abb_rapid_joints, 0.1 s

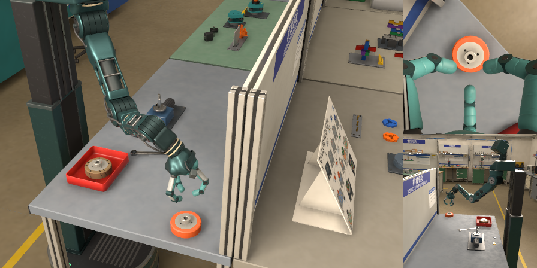R joints 45 43 72 34 -79 125, 545 -378 139, 16 -13 -98, -97 -20 -13, 42, tips 0 -29 137, 25 14 137, -26 15 137. Torso joints 723. Base. Camera 854 -1369 1059, -21 80 -55, 96 27 2
MoveAbsJ [45.2,42.6,71.8,33.9,-79.2,125.0], vmax, fine, tool0;
g_MoveTo 42.0;
Set_thumb [0.0,-29.4,136.6];
Set_index [25.1,14.5,136.7];
Set_middle [-25.6,14.8,136.7];
Set_torso [722.6];
Set_base [0.0,0.0,0.0];

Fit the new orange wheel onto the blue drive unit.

MoveAbsJ [45.2,42.9,72.6,33.8,-80.0,125.5], vmax, fine, tool0;
g_MoveTo 42.2;
Set_thumb [0.0,-29.0,136.3];
Set_index [24.9,14.3,136.4];
Set_middle [-25.6,14.9,136.7];
Set_torso [697.5];
